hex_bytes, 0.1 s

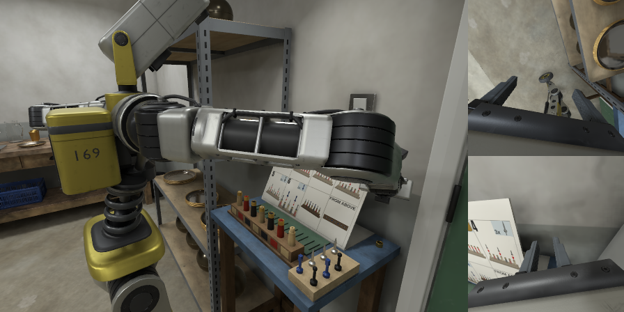R 445 294 636, 55 44 71, 79 0 -61, 28. L -454 338 1020, 0 100 0, 100 0 -8, 110. Base. Camera 482, 0 28 96, 100 2 0

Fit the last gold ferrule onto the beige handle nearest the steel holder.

7267FB865800800800BF6800800800800800800000800800800
